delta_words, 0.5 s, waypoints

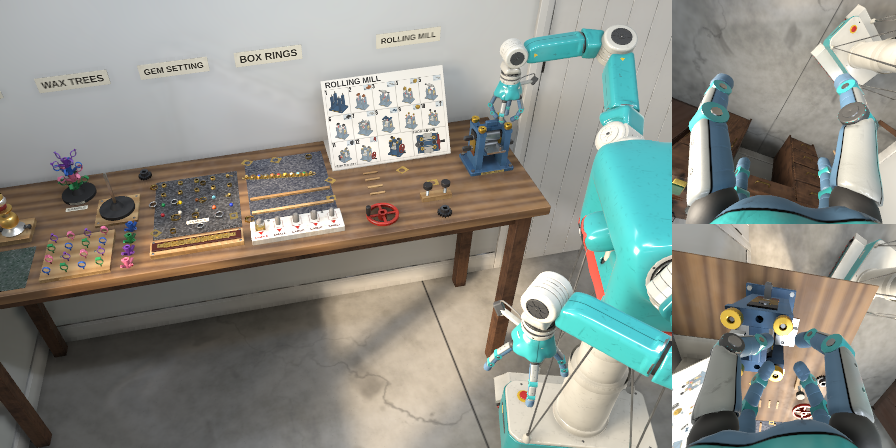R 480 1047 1641, 1 100 0, -44 0 -90, 36, tips 0 -25 123, 25 0 123, 0 25 122, -25 0 123. L 324 1025 691, -1 100 0, 13 0 99, 126, tips 0 73 123, 73 0 123, 0 -73 123, -73 0 123. Base. Camera 1252, -3 67 74, 100 5 0

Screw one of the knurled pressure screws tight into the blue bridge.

R left 36 down 15 near 97 tipnear 1 ccw 53 open 2t500499500i501500500m500501500r499500500 L right 0 B500500500
